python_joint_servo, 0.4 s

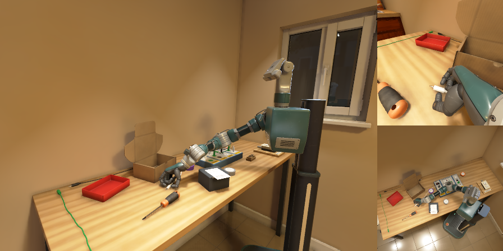R joints 60 -1 -80 74 23 -57 99, 579 276 2, 3 54 -84, 100 -6 0, 12, tips 17 27 106, 18 66 108, 6 43 74, -10 40 66, -21 39 60. Torso joints 671. Base. Camera 277 1065 453, 25 -95 -16, -97 -26 2
arm.servo_j([1.046, -0.024, -1.402, 1.300, 0.400, -0.989, 1.720])
arm.gripper.move(0.012)
arm.move_thumb(0.017, 0.027, 0.106)
arm.move_index(0.018, 0.066, 0.108)
arm.move_middle(0.006, 0.043, 0.074)
arm.move_ring(-0.010, 0.040, 0.066)
arm.move_little(-0.021, 0.039, 0.060)
torso.move(0.671)
base.move(0.000, 0.000, 0.000)

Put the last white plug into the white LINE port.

arm.servo_j([1.045, -0.032, -1.424, 1.274, 0.394, -0.964, 1.737])
arm.gripper.move(0.003)
arm.move_thumb(0.018, 0.036, 0.103)
arm.move_index(0.019, 0.057, 0.105)
arm.move_middle(0.006, 0.043, 0.072)
arm.move_ring(-0.010, 0.040, 0.064)
arm.move_little(-0.021, 0.039, 0.058)
